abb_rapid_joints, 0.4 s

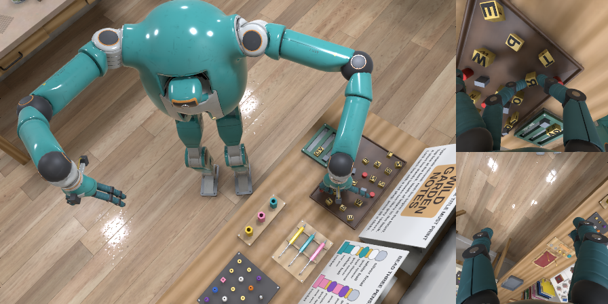R joints 98 55 -59 74 -84 110 132, 529 -228 339, 0 0 -100, 0 100 0, 126, tips 0 -75 146, 12 74 147, -12 74 147. L joints 50 83 -59 91 -94 72 -78, 415 485 32, -2 5 -100, -14 -99 -5, 59, tips 0 16 145, 12 -103 128, -12 -16 148. Torso joints 485. Base. Camera 910 274 1361, -45 -11 -89, 0 99 -12
T_ROB_R: MoveAbsJ [98.1,55.5,-58.7,73.8,-84.3,110.0,131.8], vmax, fine, tool0;
T_ROB_R: g_MoveTo 126.1;
T_ROB_R: Set_thumb [0.0,-74.9,145.6];
T_ROB_R: Set_index [11.5,73.6,146.7];
T_ROB_R: Set_middle [-11.5,73.6,146.7];
T_ROB_L: MoveAbsJ [49.6,83.1,-59.4,91.1,-94.5,72.3,-77.7], vmax, fine, tool0;
T_ROB_L: g_MoveTo 58.7;
T_ROB_L: Set_thumb [0.0,16.3,145.3];
T_ROB_L: Set_index [11.5,-103.5,127.9];
T_ROB_L: Set_middle [-11.5,-15.6,147.6];
Set_torso [485.0];
Set_base [0.0,0.0,0.0];

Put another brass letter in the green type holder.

T_ROB_L: g_MoveTo 42.9;
T_ROB_L: Set_thumb [0.0,14.9,145.4];
T_ROB_L: Set_index [11.5,-103.0,128.4];
T_ROB_L: Set_middle [-11.5,-7.5,145.6];
Set_base [0.1,0.2,0.0];
